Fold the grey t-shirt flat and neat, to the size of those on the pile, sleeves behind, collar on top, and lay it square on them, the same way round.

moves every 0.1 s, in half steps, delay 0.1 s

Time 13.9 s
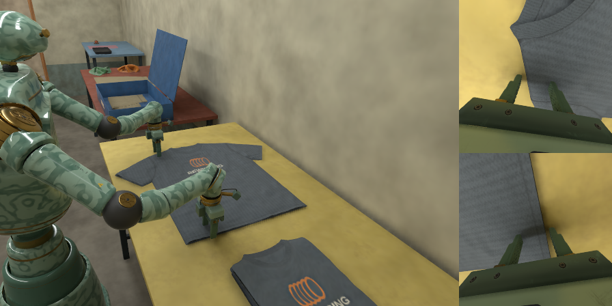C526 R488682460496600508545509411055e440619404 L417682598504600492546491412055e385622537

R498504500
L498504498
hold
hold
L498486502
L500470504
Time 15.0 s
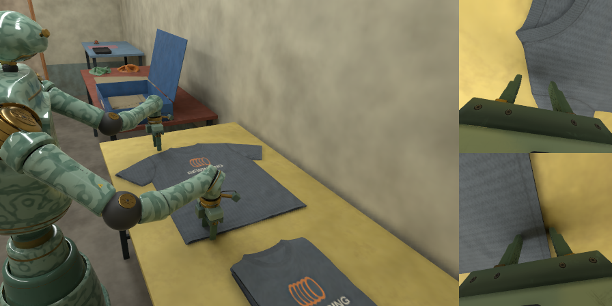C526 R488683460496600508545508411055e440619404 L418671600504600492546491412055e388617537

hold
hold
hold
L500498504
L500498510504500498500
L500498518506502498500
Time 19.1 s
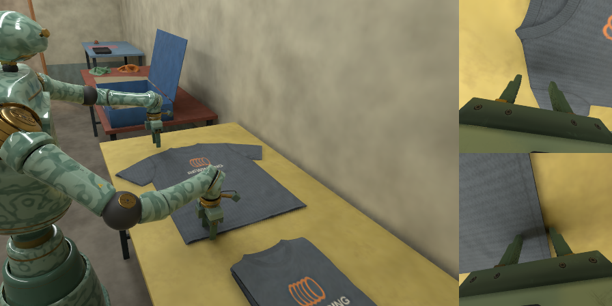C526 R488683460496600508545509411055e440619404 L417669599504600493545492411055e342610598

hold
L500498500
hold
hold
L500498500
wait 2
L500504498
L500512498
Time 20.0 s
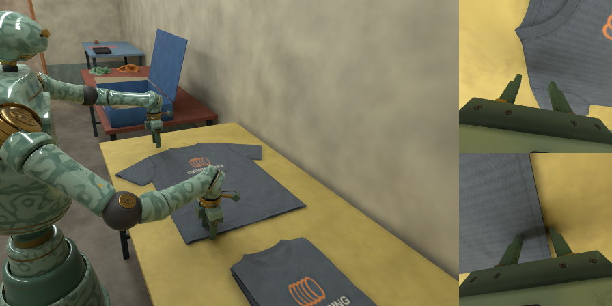C526 R488683460496600508545509411055e440619404 L417669599504600492545491411055e343610598

R500500500 L498520500
R500502500 L498526500
L498534500
L498536500
R498500498 L498534500
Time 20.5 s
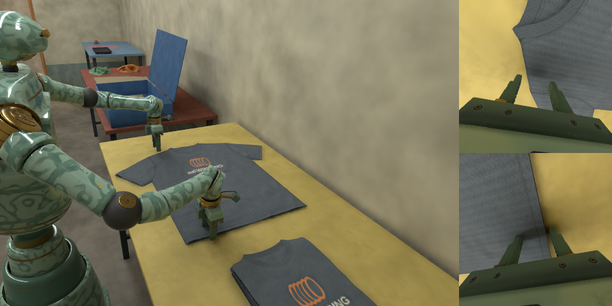C526 R488683460496600508545509411055e440619404 L417676598504600492545491411055e343614596

L500530498
R500500500 L500522500
L498514500
hold
L500502500
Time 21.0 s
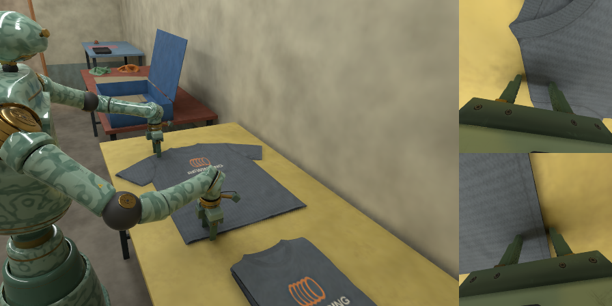C526 R488683460496600507545508411055e440619404 L417682598504600492545491411055e344616595

hold
hold
R498502502500500500496 L500502498500500500496
R498502504500500500492 L502502496500500500492
R498502504502500500500 L502502494
R498502506502500500494 L504502494498500498496
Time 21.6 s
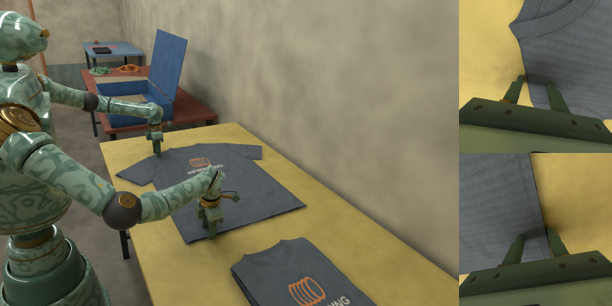C526 R487683461496600507545508411047e440619404 L417683598504600493546492411047e344616595

R496502506 L504502492
R496502506502498502497 L504502492496500498493
R496502506504500502500 L504502492
R498502506504500500495 L504502492498500500497
R496502506 L504502492
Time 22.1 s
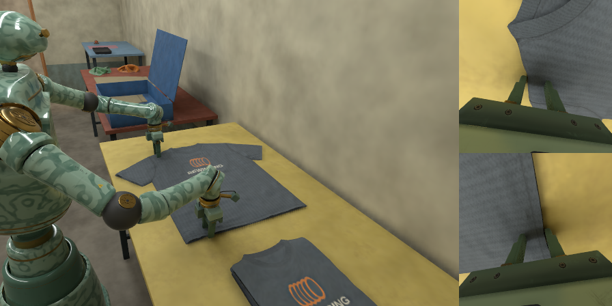C526 R487683462496600509545510411034e440620404 L418683597504600492546491412034e344616594

R498502508502500502496 L504502492496502498495
R498502508 L504502492
R498502506502500500495 L502502494498500498496
R498502504504500500500 L504502492
R498502504504500502496 L504502492496500500495
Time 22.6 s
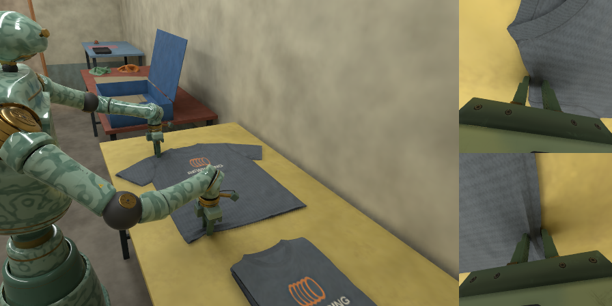C526 R486683463495599510545511411026e440620405 L418683596505599491546490412026e344616594

R496502506 L504502492
L502502494
R498502504
hold
hold
hold
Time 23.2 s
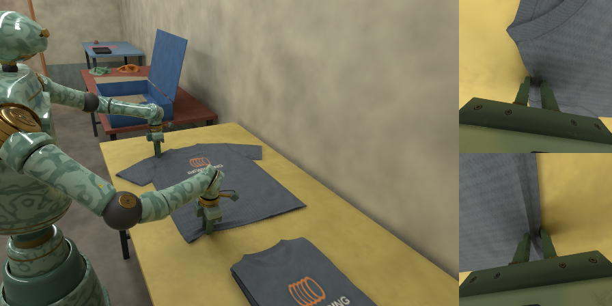C526 R486683463495599510545512411022e440620405 L418683595505599490546489412021e344616594

R498502504502500500496 L502502496500500500496
R496504506502500500490 L502504494500500500490
R498502506 L502502494500500500495
R498502506502500502500 L502502496
L502502496
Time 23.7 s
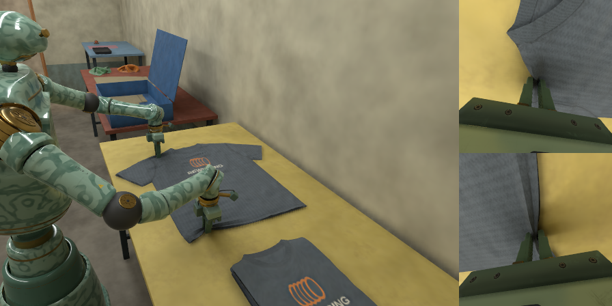C526 R485684465494599511545513412013e440620406 L419683594505599490546489412012e345617594

R498502504504500500494 L502502496500502500494
R496504506502500500494 L502502494500502500494
R496504504 L502504496500500500500
L502504498
hold
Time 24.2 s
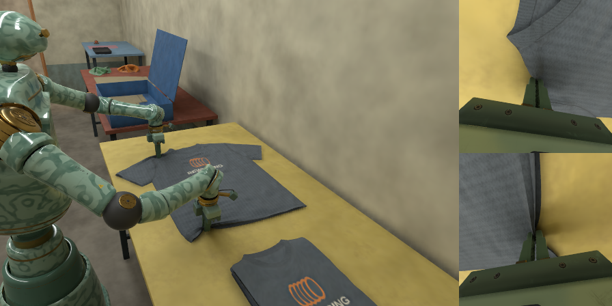C526 R485683466494599512545514412005e440620406 L420683593505599490545489412003e345617593

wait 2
R500498500502500502500 L498498500498500500500
R500490500 L498492500496500498500
R500480498502500500500 L498482502496500498500
R500472494504500502500 L496472504494500496495
R498466494506500504500 L494466502492500496500
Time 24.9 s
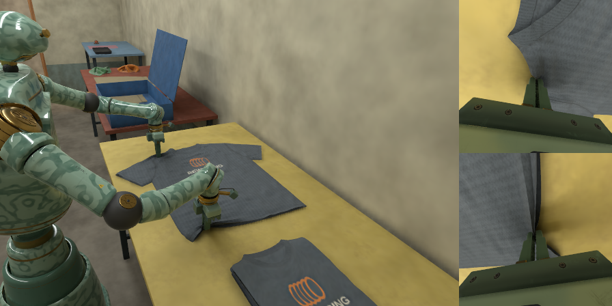C526 R485680465492599514545516412005e440619404 L419679593507599487545485412002e344616595

R498462496508500504500 L494464502490500496500
R498462494508500504500 L494462502490500496500
R496462496508500504500 L494464500490500496500
R496462496508500504500 L494464500490500494500
R494460496510500504500 L492462500490500494500
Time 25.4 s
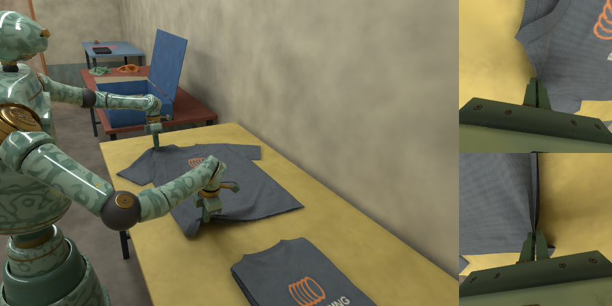C526 R484670464489597521544524413005e441615399 L418670594511597479544476414002e339612598

R492460494510500504500 L490460500488500496500
R492462494510500506500 L490460498488500496500
R492462494512500506500 L490462498488500494500
R492462494512500506500 L490464498488500494500
R490468494512500506500 L490466498490500496500
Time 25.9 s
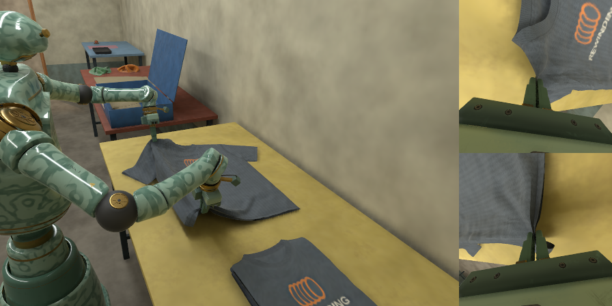C526 R483660463485594531543534416005e440611393 L416660593516594469543465417002e334608601

R492472496510500506500 L492468498492500496500
R494478496508500504500 L494476498492500496500
R494484498506500502500 L494486498
R496492498 L496494498
hold
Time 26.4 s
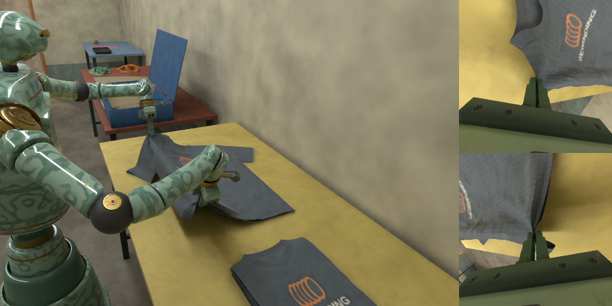C526 R481654462481591538541542419005e440610390 L414654593519591463542458419002e332606602

L500498500498502500500
hold
hold
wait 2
L498500500
L496500500
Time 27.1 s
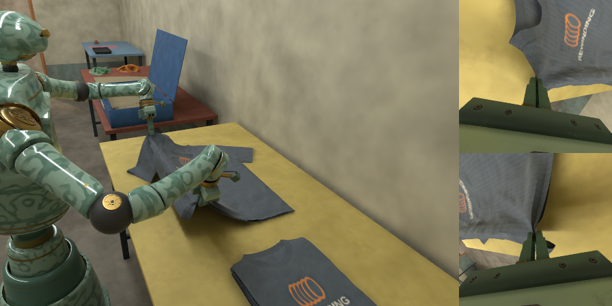C526 R481654462481591538541542419005e440610390 L414654593519591462541458419002e332606602

hold
hold
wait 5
R496490498502500502500 L496490498498500498500
R494480496 L494480498
R490468494504500502500 L488468496496500498500
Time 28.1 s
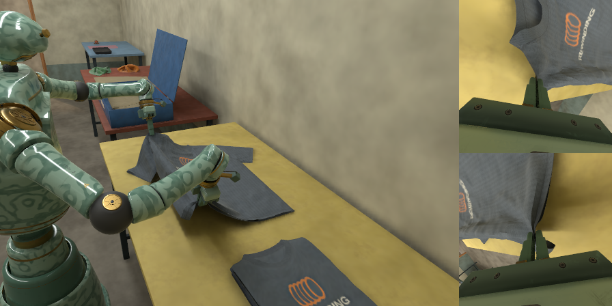C526 R480652462480590538540543419005e440609389 L413652593520590462541457420002e331606602

R486460492508500502500 L484460494494500496500
R482452488508500504500 L480454491492500496500
R478450487508500504500 L476450489490500496500
R476452485508498504500 L474450489490500496500
R472456485508498506500 L472454487490500496500
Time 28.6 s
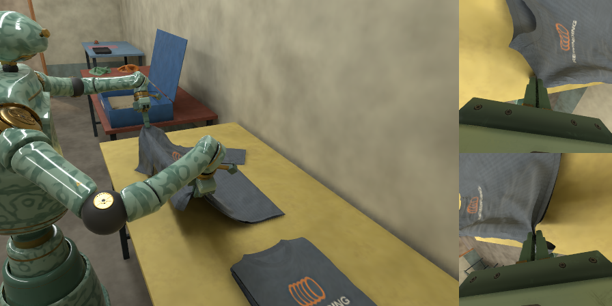C526 R476641459478587544539549422005e438604382 L408641590523587456540450423002e323601605

R470460483510500504500 L470460485492500496500
R470464483510500504500 L468466485492500496500
R468468483508500504500 L466468485492502496500
R464470481508500504500 L464470483492502496500
R463472479508500502500 L462472481492500496500
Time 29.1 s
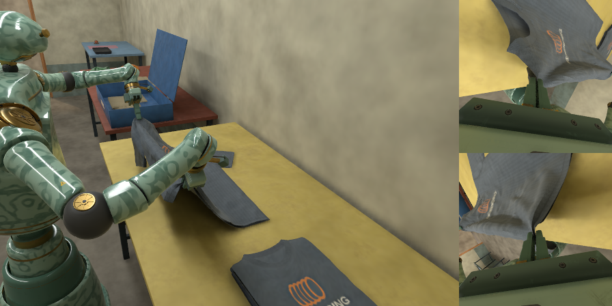C526 R468631455475582551537557427005e433599373 L400631587527583450537444426002e313595606

R461472479508498500500 L459472479494500494500
R457474477510498500500 L455474479494500492500
R455478475510500500500 L455476477494500492500
R451480475508500500500 L453478475494502492500
R451482475508498498500 L451482475496502492500
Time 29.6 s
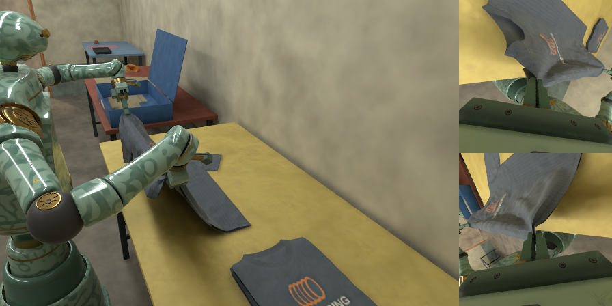C526 R456624448475578558537563432005e422589360 L388624581532578446533437429002e297586604

R455486475508498498500 L453486479496500494500
R459490477508498498500 L457490479496500494500
R468494483 L468494483
R478496487504500500500 L478496489498500496500
R488498494 L488498496
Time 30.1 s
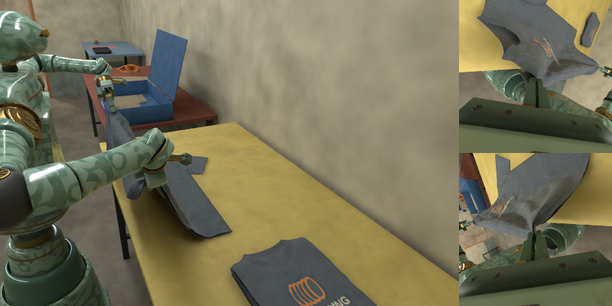C526 R445621443475574562539566436005e412574353 L377621575536575444530434431002e285574599

hold
hold
hold
hold
hold
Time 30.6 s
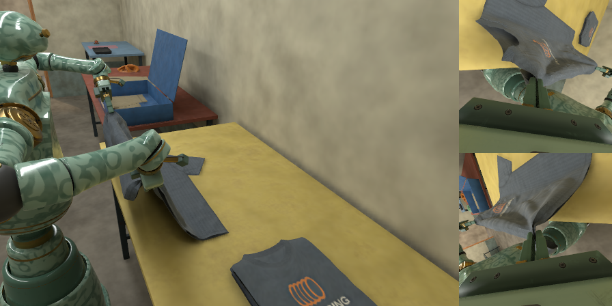C526 R445621442475574563539567436005e411573353 L377621575537574444529433431002e284573599

R498498498
hold
hold
hold
hold
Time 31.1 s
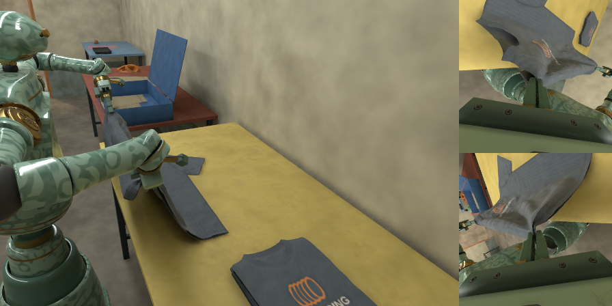C526 R444621442475574563539567436005e411573353 L376621575537574444529433431002e284573599

hold
hold
hold
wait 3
R500494498 L498494500
R498486498e498484500 L498486500e500488500
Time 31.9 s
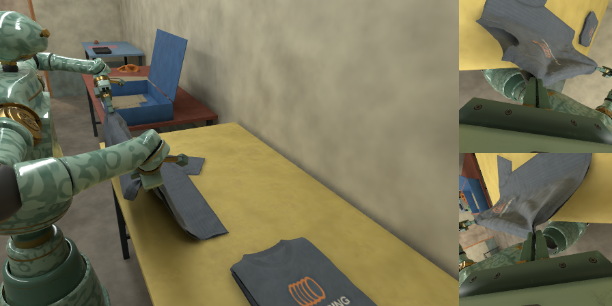C526 R444621442475574563539567436005e411573353 L376621575537574444529433431002e284573599

R498478498e498476500 L498478500e500480500
R498470500500500498500e500476500 L498470500e500474500
R500464500e500476498 L500464500e500472500
R500456498e498470498 L500456500e500466500
R500452498e498468498 L498452500e498464500
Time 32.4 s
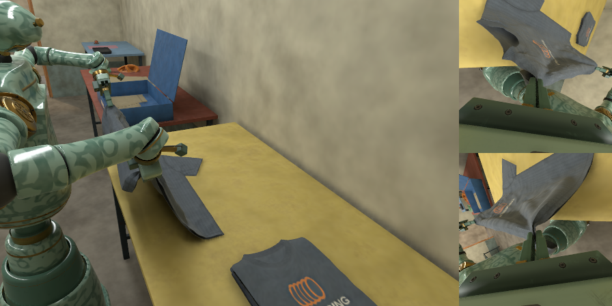C526 R444612442476574563539567436005e411565352 L376612575537574444529433431002e284566599

R500444500e500468500 L498446500e498464500
R500448500e500468500 L500448500e500464500
R500452500e500470500 L500452500e500464500
R500454500e498470500 L500454500e500466500
R500454500e498468500 L498454500e500466500
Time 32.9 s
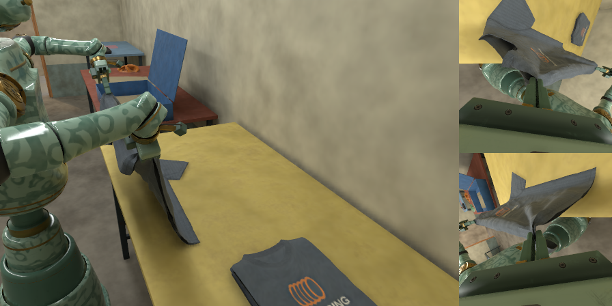C526 R444598442476574563539567436005e411557352 L376598575537574444529433431002e284556599

R498456498e498468500 L498456500e500464500
R500460498e498470500 L500460500e500466500
R500458500e500470500 L500460500e500468500
R500460500e500470500 L500458500e500466500
R500458500e500468500 L498456500e500466500
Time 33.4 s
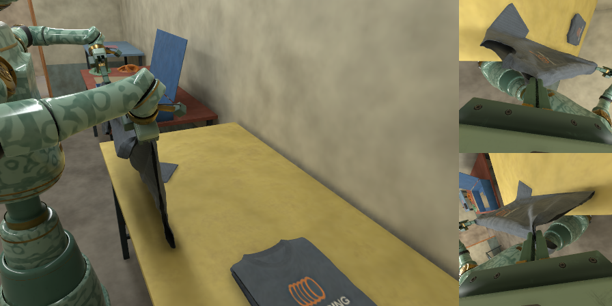C526 R444586442476574563539566436005e410548352 L376586575537574444529433431002e284547599

R500462500e500470500 L498462500e500468500
R500462500e500472500 L500464500e502470500
R498464498e500472500 L500462500e502470500
R500466498e498472500 L500466500e500470500
R500466500e500470500 L500466500e500470500
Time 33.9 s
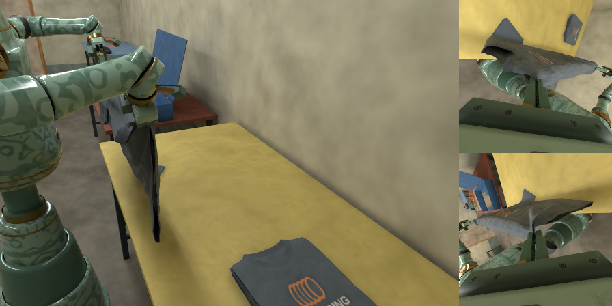C526 R444576442476574563539566436005e410540353 L376576575537574444529433431002e284538599

R500464500e500470502 L500464500e500470500
R500466500e500472500 L498466500e500470500
R500470500e500474500 L498470500500502500500e500474500
R500470500e500474500 L500472500e502474500
R500466498e500472500 L500466500e502470498
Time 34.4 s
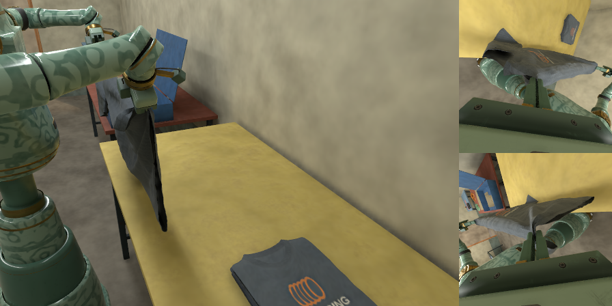C526 R444567442476574563539567436005e411533353 L376568575536574443529433431002e284530599

R500466498e500470500 L500464500e500470500
R498470500e500472500 L498468500e500472498
R498470500e500474500 L498472500e500474498
R500472500e500474500 L500474500e500474498
R500470500e500472500 L500470500e500472498
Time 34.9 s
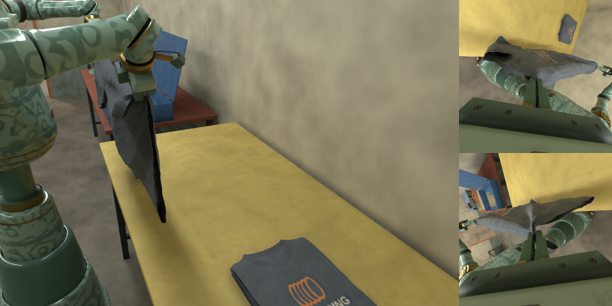C526 R444559442476574563539566436005e410525353 L376559575536574443529433431002e284523598

R500466498e500470500 L500464500e500470498
R500466498e500470500 L498466500e500470498
R500468500e500470502 L498468500e500472500
R500468500e500468502 L500468500e500470500
R500468500e500464500 L500468502e500466500
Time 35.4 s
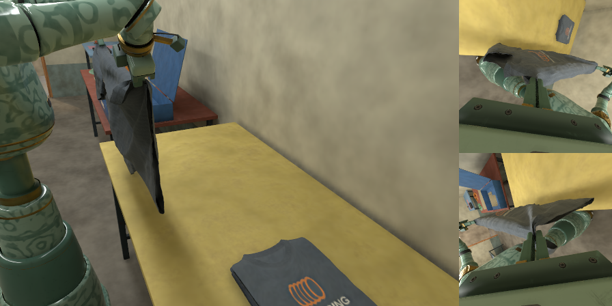C526 R444550442476574563539566436005e410517353 L376550575536574443529433431002e285514598

R500474498e498464500 L500474502e500466500
R500482498e498476500 L498482500e498476500
R498490500e500488500 L498490498e498490498
hold
hold
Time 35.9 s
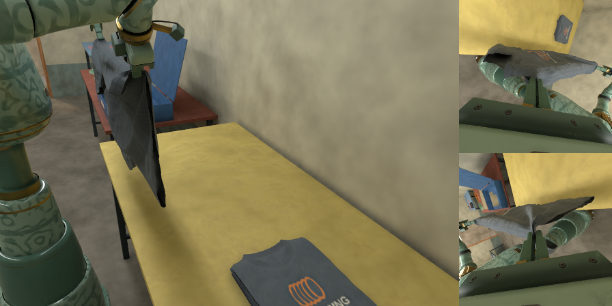C526 R444546442476574563539567436005e410511353 L376547575536574443529433431002e284509598

hold
hold
hold
R500498498
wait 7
R496498498500500502500 L496498498
R490498494 L490498496498500502500
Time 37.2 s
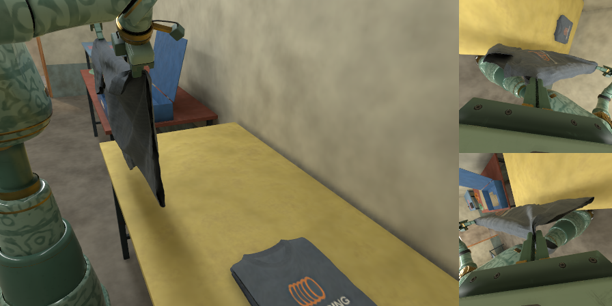C526 R444546442475574563539567436005e410511353 L376546574536574443529433431002e284509598

R482498490498500504500 L482498492498500504500
R476498487498500506500 L476498487498500504500
R472500485498500506500 L472500485498500506500
R470500483496500506500 L470500485496500506500
R470500483496500508500 L470500485496500506500
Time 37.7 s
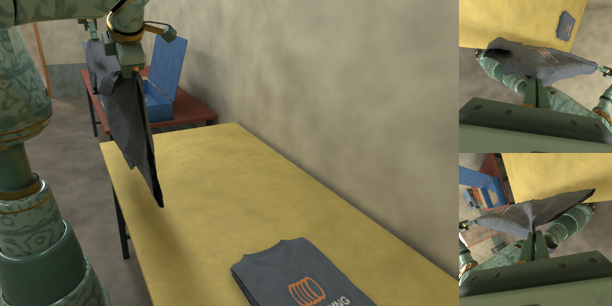C526 R437546438472574560535567434005e406504350 L369546571533574442532433433002e280502597

R470502485496500508500 L470500485496500508500
R472502485496500508500 L470500485496500508500
R472502483498498508500 L470502487496500508500
R470502483498498506500 L470502485496500508500
R470504485496500508500 L470502485496500508500
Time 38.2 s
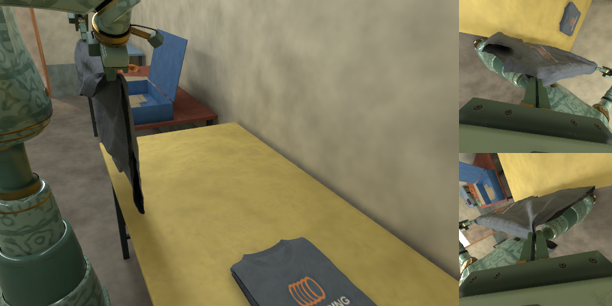C526 R430547434467574558531567433005e401495348 L362547567528574439537433435002e276494594

R470506485496500510500 L470506485496502508500
R470512483496500508500 L470512485496502508500
R472516485496500508500 L472516485494500508500
R476518487496500508500 L474518487496500508500
R484520490 L482520492
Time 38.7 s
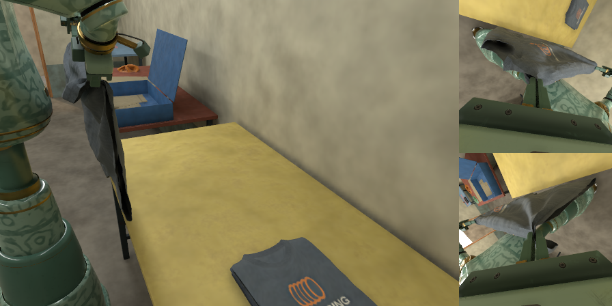C526 R422551431461573556525567430005e398489348 L354551563522574436542434438002e273489592

R490522494 L490524496500500502500
R494526498498498500500 L496526498
R498530498496498500500 L498528500502500502500
R500530498496500498500 L498528500504500502500
R500526498 L498528500
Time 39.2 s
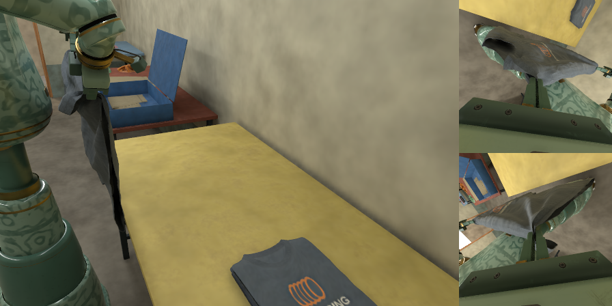C526 R421559430461575554526565429005e400492348 L353558563521575437543435437002e274491593

R498520500498500498500 L498522500502500500500
R500514500 L498514500502500500500
R500506500
L500500500
hold
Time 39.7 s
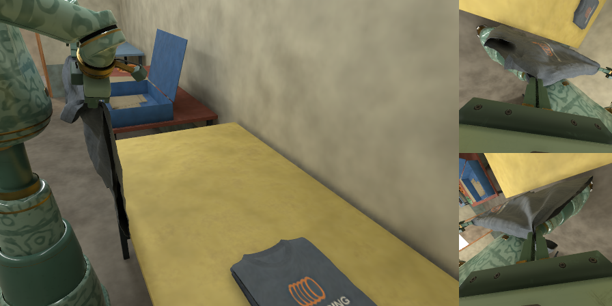C526 R421562430461575553526564428005e401493348 L353562563521576438543436436002e275493593

hold
hold
hold
hold
hold
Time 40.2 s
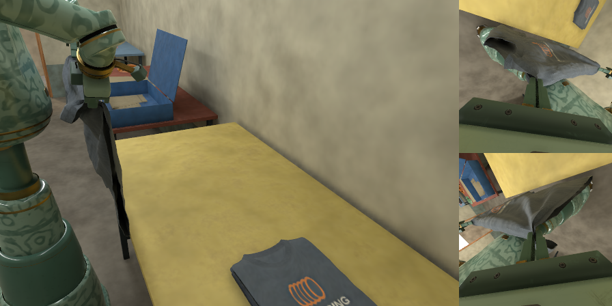C526 R421562430461575553526564428005e400493348 L353562563521576438543436436002e275493593

hold
hold
hold
hold
hold
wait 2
